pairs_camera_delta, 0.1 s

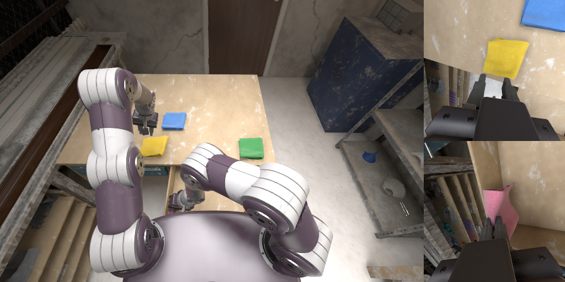R -174 298 808, -52 49 70, 85 30 43, 9. L -301 -45 836, -26 50 82, 96 14 22, 35. Base. Head 0 55. Camera 1651, 0 -57 -82

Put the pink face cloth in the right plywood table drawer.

R: position x=-7 y=+6 z=+9 rotation rx=+0.1 ry=-0.3 rz=+0.2 grip=-4 | L: position x=+0 y=+0 z=+0 | base forward=+0 left=+0 turn_left=+0.0 | head pan=-0.1 tilt=+0.0
